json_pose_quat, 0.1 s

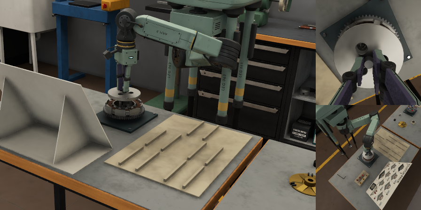R 626 -52 124, 0 -1 -100, -49 -87 0, 14. Base. Camera 1826 771 655, -80 -45 -38, -51 86 5
{"arm": {"position": [0.626, -0.052, 0.124], "rotation": [0.002, 0.967, -0.255, 0.002], "gripper": 0.014}, "base": [0.000, 0.000, 0.000]}

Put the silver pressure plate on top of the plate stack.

{"arm": {"position": [0.626, -0.051, 0.123], "rotation": [-0.001, 0.966, -0.258, 0.002], "gripper": 0.000}}
